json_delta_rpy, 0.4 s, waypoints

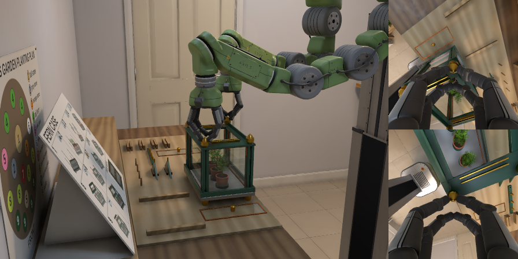R 508 -69 227, -3 -8 -100, 92 -39 1, 10, tips 18 -13 146, 18 13 146, -18 7 144, -18 -5 144. L 649 151 227, -4 -7 -100, 85 -52 0, 10, tips 19 13 146, 18 -13 147, -18 -6 144, -18 6 144. Base. Camera 942 1194 550, -23 -93 -27, -97 24 -1

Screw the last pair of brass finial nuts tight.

{"right": {"position": {"x": 4.7, "y": -0.4, "z": -0.8}, "rotation": {"roll": -0.2, "pitch": 0.3, "yaw": 15.7}, "grip": 0.18, "thumb": {"thumb_x": 0.0, "thumb_y": -7.2, "thumb_z": 0.0}, "index": {"index_x": 0.0, "index_y": 7.5, "index_z": 0.7}, "middle": {"middle_x": 0.0, "middle_y": 8.1, "middle_z": 1.0}, "ring": {"ring_x": 0.0, "ring_y": -9.0, "ring_z": 1.0}}, "left": {"position": {"x": 3.6, "y": -2.0, "z": -1.6}, "rotation": {"roll": -0.1, "pitch": 0.3, "yaw": 15.6}, "grip": 0.18, "thumb": {"thumb_x": 0.0, "thumb_y": 7.5, "thumb_z": 0.1}, "index": {"index_x": 0.0, "index_y": -7.8, "index_z": -0.3}, "middle": {"middle_x": 0.0, "middle_y": -9.0, "middle_z": -0.4}, "ring": {"ring_x": 0.0, "ring_y": 9.0, "ring_z": -0.4}}, "base": {"forward": 0.1, "left": 0.0, "turn_left": 0.0}}
